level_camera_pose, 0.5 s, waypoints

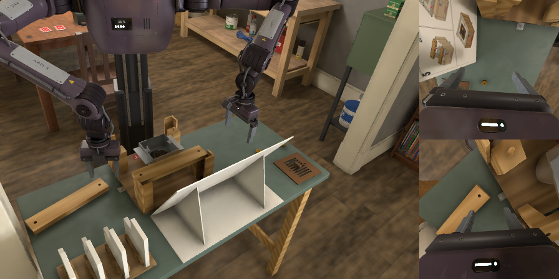R -277 749 729, 0 100 0, 99 0 13, 66. L 162 684 916, 0 100 0, -61 0 80, 110. Base. Camera 846, 5 62 78, 100 -8 0
R431687432500600500599500513066 L540671479500600500439500580110 B500500500

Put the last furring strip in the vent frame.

R421697433500600501583500445067
